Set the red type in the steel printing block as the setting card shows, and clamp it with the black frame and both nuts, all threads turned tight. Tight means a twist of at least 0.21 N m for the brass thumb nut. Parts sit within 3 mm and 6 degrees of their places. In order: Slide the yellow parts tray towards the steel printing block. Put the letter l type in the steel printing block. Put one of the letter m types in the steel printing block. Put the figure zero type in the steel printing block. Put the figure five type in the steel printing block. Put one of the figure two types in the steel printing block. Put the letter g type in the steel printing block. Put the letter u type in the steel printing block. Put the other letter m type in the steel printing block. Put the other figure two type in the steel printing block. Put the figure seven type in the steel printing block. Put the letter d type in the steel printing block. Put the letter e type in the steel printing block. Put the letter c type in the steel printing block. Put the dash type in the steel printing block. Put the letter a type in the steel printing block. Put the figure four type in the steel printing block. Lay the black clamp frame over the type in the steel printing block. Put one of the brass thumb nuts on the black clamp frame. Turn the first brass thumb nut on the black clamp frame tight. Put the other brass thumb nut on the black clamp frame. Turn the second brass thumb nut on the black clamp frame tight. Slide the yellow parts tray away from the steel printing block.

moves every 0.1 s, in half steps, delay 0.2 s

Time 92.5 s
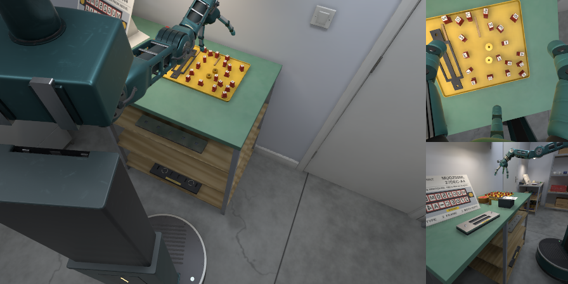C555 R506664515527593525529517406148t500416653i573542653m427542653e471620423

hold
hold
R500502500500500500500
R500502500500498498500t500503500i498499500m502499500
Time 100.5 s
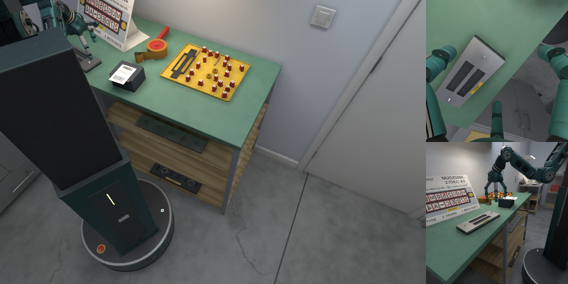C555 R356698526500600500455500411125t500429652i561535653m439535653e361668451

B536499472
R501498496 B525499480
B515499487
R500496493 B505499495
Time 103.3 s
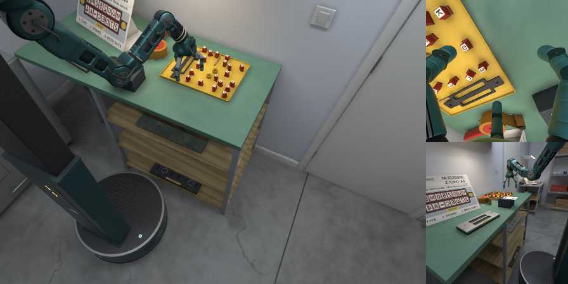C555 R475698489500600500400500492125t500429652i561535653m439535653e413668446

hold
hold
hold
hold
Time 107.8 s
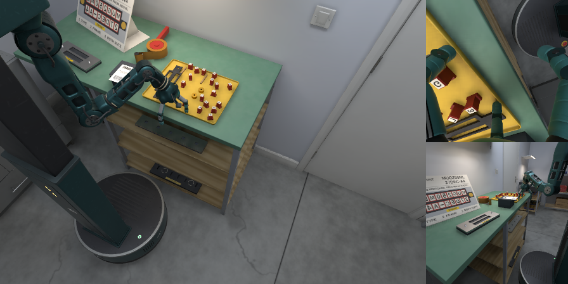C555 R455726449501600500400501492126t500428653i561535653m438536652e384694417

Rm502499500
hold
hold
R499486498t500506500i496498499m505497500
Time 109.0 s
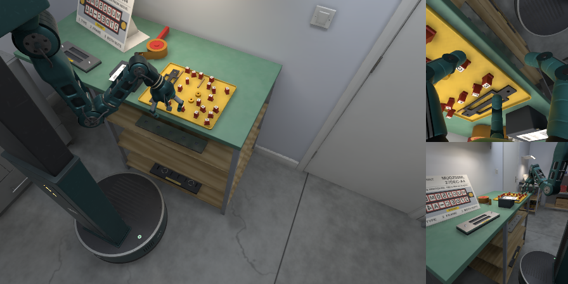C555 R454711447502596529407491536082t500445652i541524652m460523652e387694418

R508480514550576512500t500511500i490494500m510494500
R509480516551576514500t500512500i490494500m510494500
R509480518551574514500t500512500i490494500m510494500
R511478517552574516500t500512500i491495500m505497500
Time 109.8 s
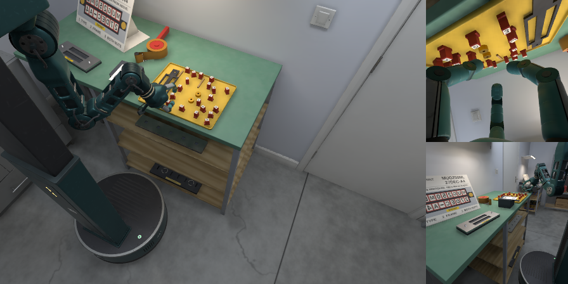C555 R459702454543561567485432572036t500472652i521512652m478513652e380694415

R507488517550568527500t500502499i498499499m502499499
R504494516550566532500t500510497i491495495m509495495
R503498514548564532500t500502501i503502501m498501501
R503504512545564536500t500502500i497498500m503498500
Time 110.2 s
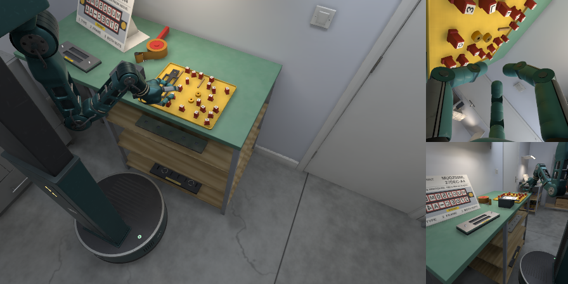C555 R461698458566547558531412537025t500476651i516510651m483510651e377694414

R500508511543564541500t500496503i507504504m493504504
R497510510540564544500t500498501
R494514507536564546500
R491516506533564549500
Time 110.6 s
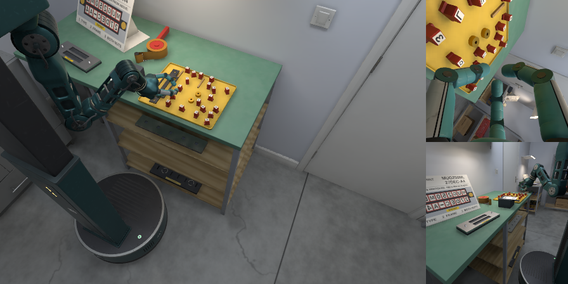C555 R462699460576552538561422484023t500478652i516509652m484509651e380694415

R490516506530564553500
R487518505526566554500
R484520504523568557500
R482518503520568559500
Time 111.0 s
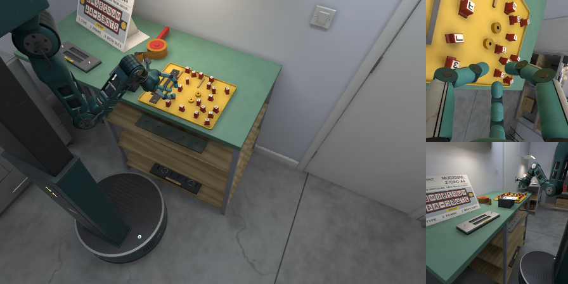C555 R459704461563576514562461432028t500478652i519511653m481511653e387694418

R481516501516568560500
R480516499513568559500
R480514499510564556500
R483510500506552547500
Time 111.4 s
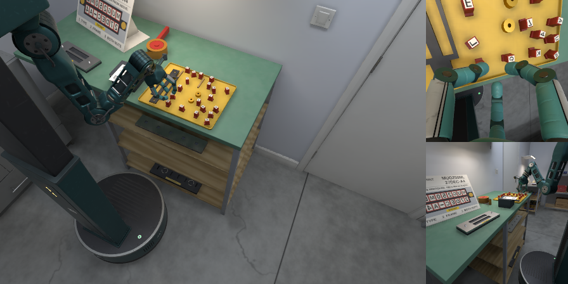C555 R454708462532595502534490407028t500478652i519511653m481511653e396692422

R487506499504538535500
R491504499501520519500
R497500499500506506500
hold
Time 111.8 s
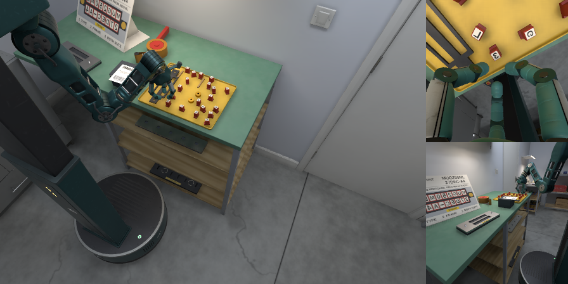C555 R450710461501600500501500400028t500478652i519511653m481511653e400691423

R500500500
hold
B501500500
B502500500
B504500500
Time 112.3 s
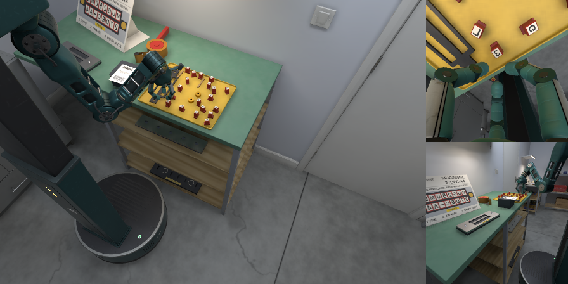C555 R450710461500600500500500400028t500478652i519511653m481511653e401691423

B505500500
B506500500
B507500500
B509500500
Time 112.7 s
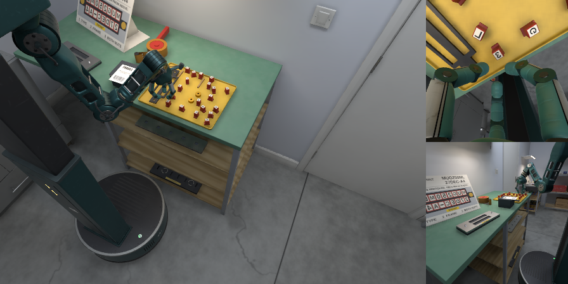C555 R451710463500600500500500400028t500478652i519511653m481511653e402691425

B509500500
B510500501
B510500501
B510500500
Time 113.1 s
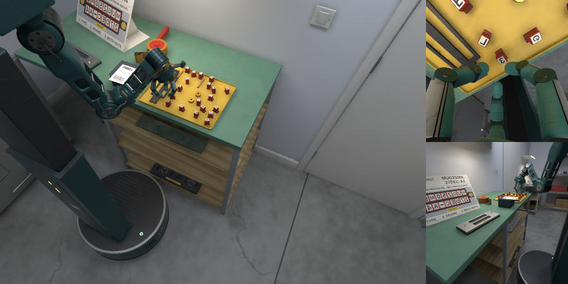C555 R453710467500600500500500400028t500478652i519511653m481511653e403691429

B510500500
B510500500
B509500500
B508500500
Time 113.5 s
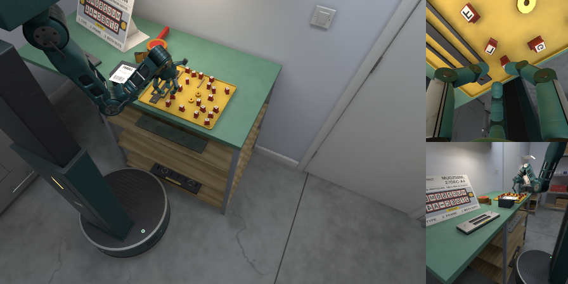C555 R454710470500600500500500400028t500478652i519511653m481511653e405691433

B508500500
B507500500
B505500500
B503500500
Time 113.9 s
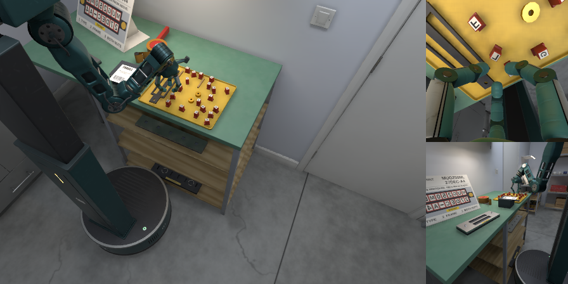C555 R456710474500600500500500400028t500478652i519511653m481511653e407691436

B502500500
hold
hold
hold
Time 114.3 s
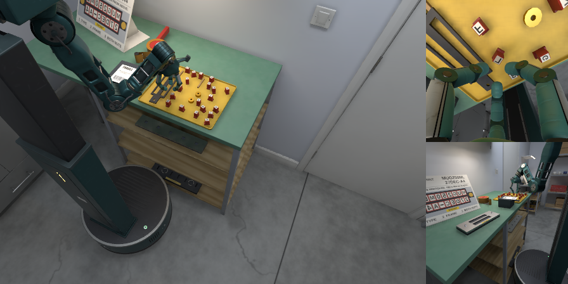C555 R456710475500600500500500400028t500478652i519511653m481511653e407691437

hold
hold
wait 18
R504520505
R509538511
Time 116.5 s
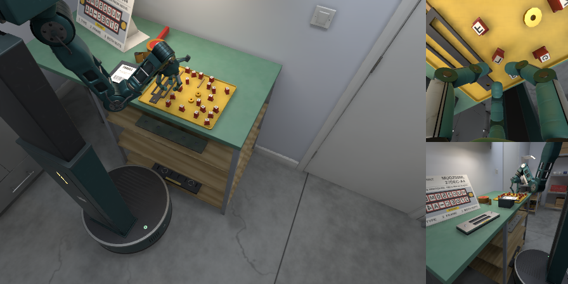C555 R456710475500600500500500400028t500478652i519511653m481511653e407691437

R508542510
R504536505499502498500
R501530502
R498526501
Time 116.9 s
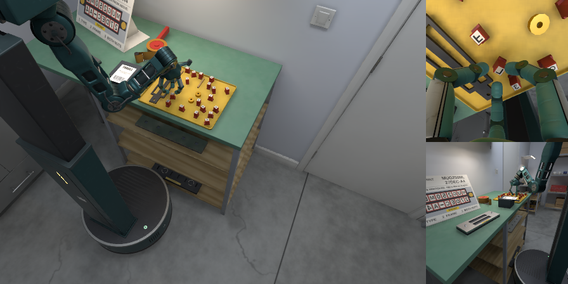C555 R458719477500600500499500400028t500478652i519511653m481511653e404692436

R500514500
R500504500
hold
hold
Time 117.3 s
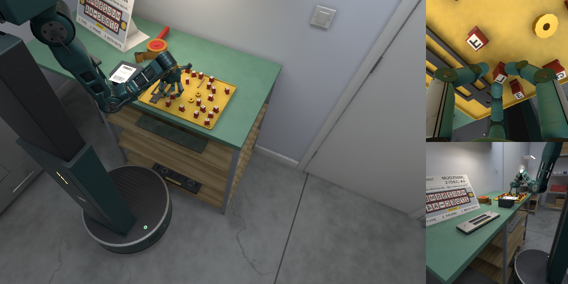C555 R458722477500600500499500400028t500478652i519511653m481511653e403692436

Rt500505500i495497500m504497500
Rt500510500
Rt500504500i495497500m505497500
Rt500505500i499499500m501500500
Rt500501499i496498498m504498498
Rt500503499i494497497m506497497
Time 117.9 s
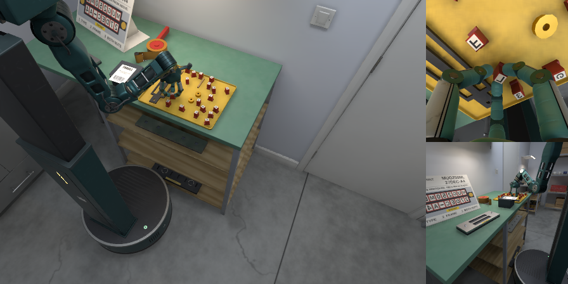C555 R458722477500600500499500400019t500484652i516509653m483510653e403692436

Rt500501499
hold
hold
hold
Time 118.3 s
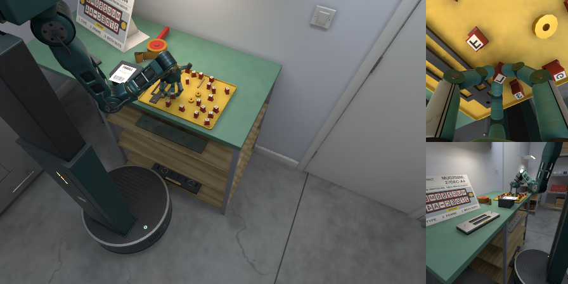C555 R458722477500600500499500400016t500487651i515509653m484509653e403692436

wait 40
R500492500
R500478500
R496456506500498500500
R487432516498496496500
R466428538498490494500
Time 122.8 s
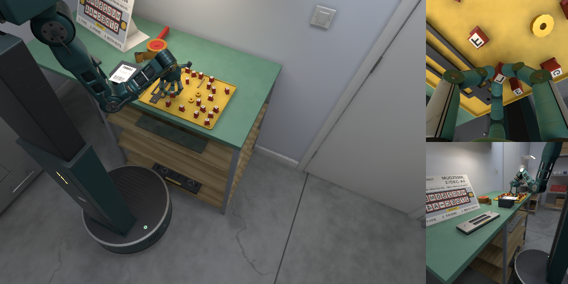C555 R457715478501600500500500400016t500487651i515509653m484509653e405692437

R438440564500482496500
R418456581501474497500
R410466586504472498500
R405474586505470502500
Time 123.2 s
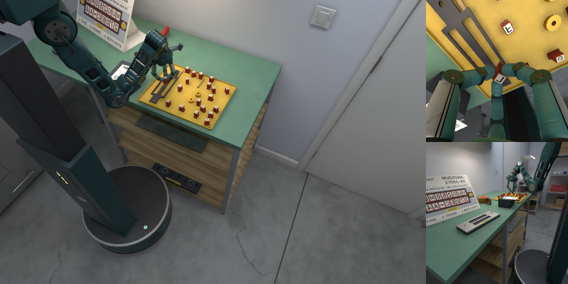C555 R443703492505600500515500401016t500487651i515509653m484509653e406691443

R403478580504470505500
R399482576502470506500
R396486574502468506500
R393490571502470506500
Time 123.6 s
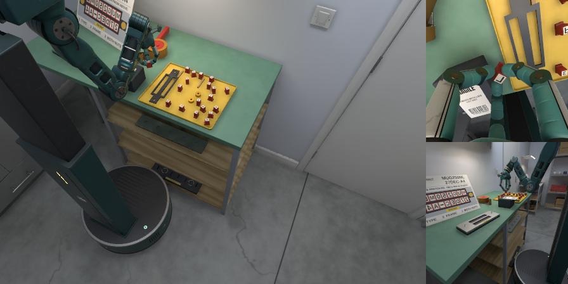C555 R424698507503600503534502406016t500487651i515509653m484509653e403689452

R390492569500472506500
R386494566501472508500
R387496561501472508500
R385498557500476506500
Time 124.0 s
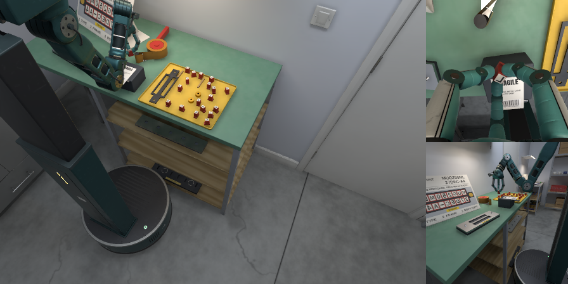C555 R397696524498600503556504418016t500487651i515509653m484509653e397687462

R382500554500478506500
R381502553500478506500
R380504551500480506500
R380506549502482504500
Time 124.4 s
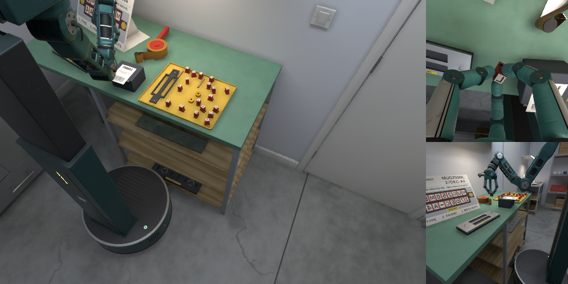C555 R374696534495600502568505427016t500487651i515509653m484509653e388683471

R379508547502484504500
R380510544503486501500
R379516543503486501500
R380524540502488499500
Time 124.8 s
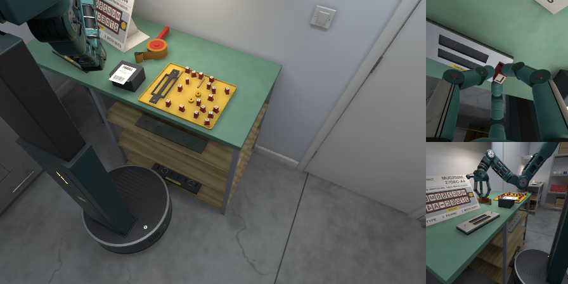C555 R347698544493600501577506436016t500487651i515509653m484509653e377677479

R384534538502490495500
R405544532501492491500
R441550520501496491500
R473542509502498495500
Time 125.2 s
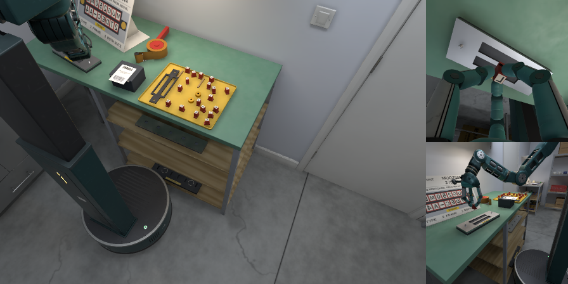C555 R321706552498600499582501443016t500487651i515509653m484509653e364669485

R495522504
hold
hold
R500500500
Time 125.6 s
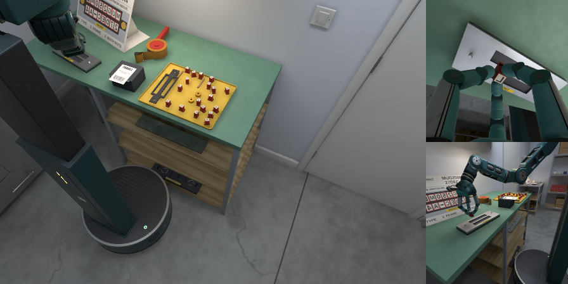C555 R320710553500600500582500443016t500487651i515509653m484509653e361668485

hold
hold
R496510506500504500500
R493520509503506501500
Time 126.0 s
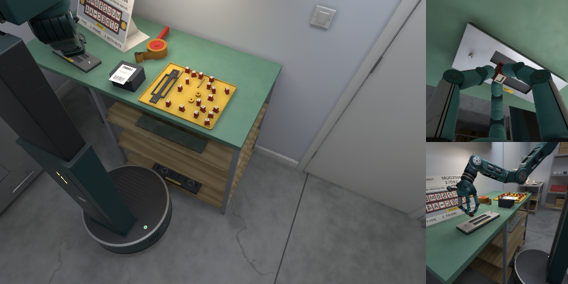C555 R319710553500600501582501443016t500487651i515509653m484509653e361668485

R494526507
R499530503
R500528500
R502522499
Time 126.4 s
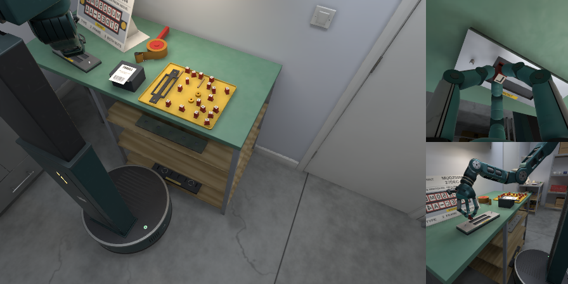C555 R318715555499600501581501441016t500487651i515509653m484509653e361668484

R502518499
R500512500
R498508501
R496504502
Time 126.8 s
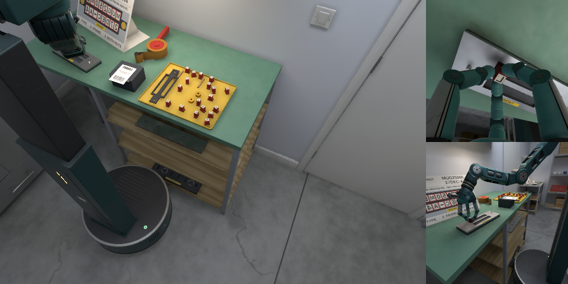C555 R318720555499600502581501441016t500487651i515509653m484509653e361668484

R497500503
R498500501
hold
hold
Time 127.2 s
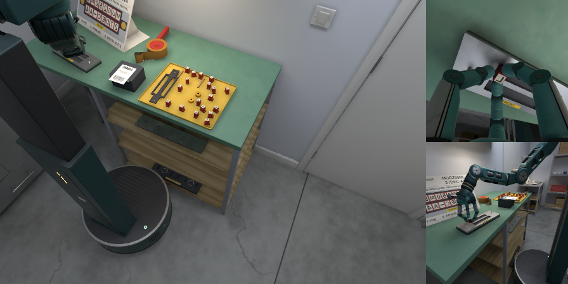C555 R318720555499600502581502441016t500487651i515509653m484509653e361668484

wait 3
Ri496497498
R499500498t500497501i499499499m502499499
Rt500493501i502501499m499501499
Rt500493501i503502500m498501500
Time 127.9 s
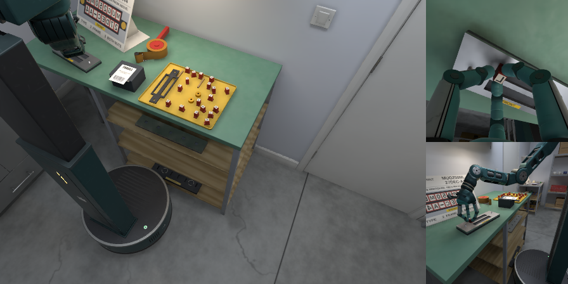C555 R318720555499600502581502441016t500487651i515509653m484509653e361668484

Rm498501500
hold
hold
R500490500t500497500i502501500m498501500
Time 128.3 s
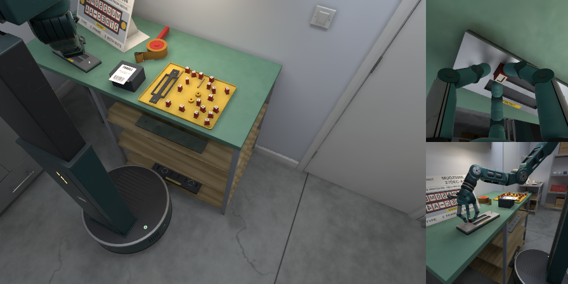C555 R318720555499600502581502441025t500480652i518510652m482510652e361668484

R500478500i503502500m497501500
R500464500i502501500
R500456500t500499500
R500454500
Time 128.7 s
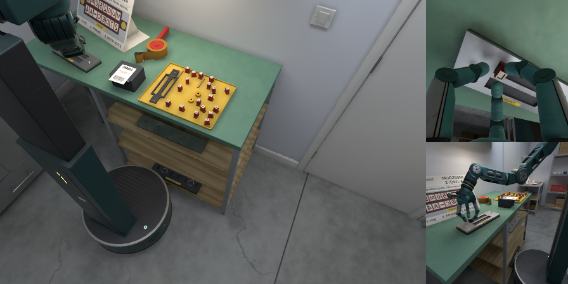C555 R318716555499600502581502441030t500477652i520512653m480512652e361668484

R500458500
R500474500
hold
hold
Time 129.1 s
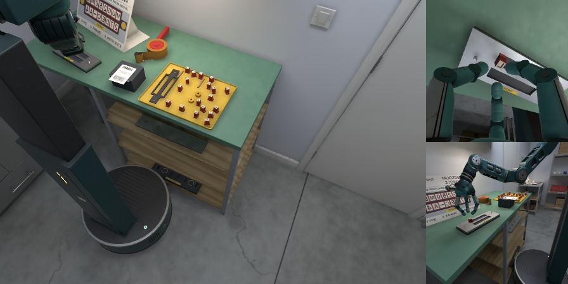C555 R318708555499600502581502441031t500476652i520512653m479512652e360666486

hold
B499500497
B496500487
B491500473
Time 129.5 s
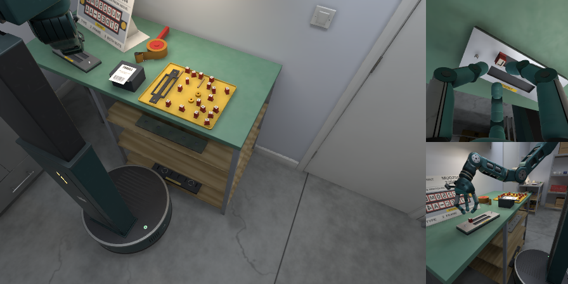C555 R318707555499600502581502441031t500476652i520512653m479512652e360666486

R502498499 B486500459
R504498498 B482501448
B479501438
B477501432
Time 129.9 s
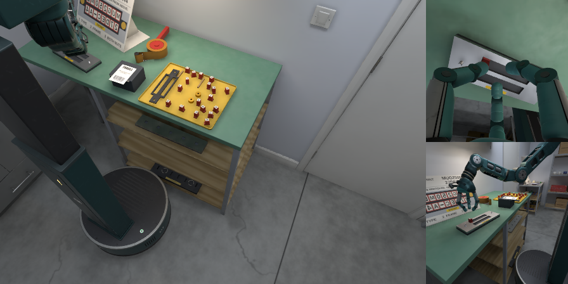C555 R332707556500600502573501432031t500476652i520512653m479512652e366666482

B476502428
R500500500 B475502426
B475502429
B477501435
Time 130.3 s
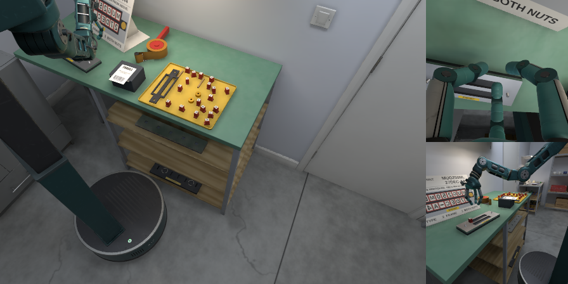C555 R363707553500600502555502416031t500476652i520512653m479512652e377666474

B480501441
B483501450
B487501461
R499502502 B491501475
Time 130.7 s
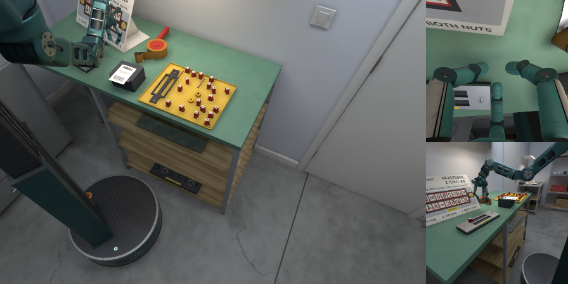C555 R383707546500600502540502408031t500476652i520512653m479512652e384666466

B497500488
R497500500 B506500491
B521500480
R507502505 B536499464
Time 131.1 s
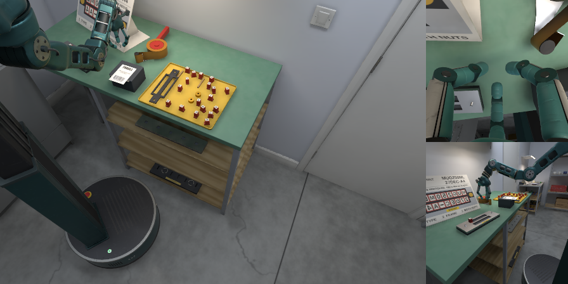C555 R388707544501600502536502407031t500476652i520512653m479512652e387666464

B547498451
R517506503 B551498447
B549498450
B540499459
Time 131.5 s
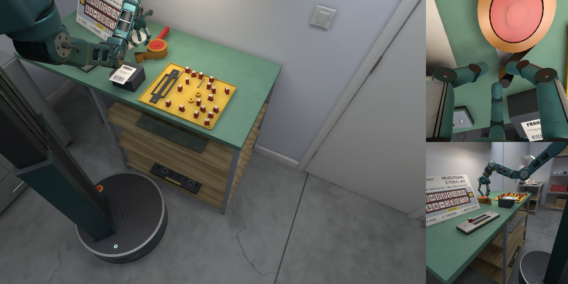C555 R425708549501600502523501403031t500476652i520512653m479512653e412666469

B525499474
R486494496
R486494498
hold
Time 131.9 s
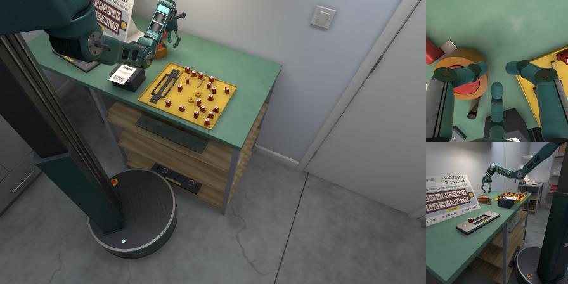C555 R450708549500600502515502401031t500476652i520512653m479512653e430666470

hold
hold
hold
hold
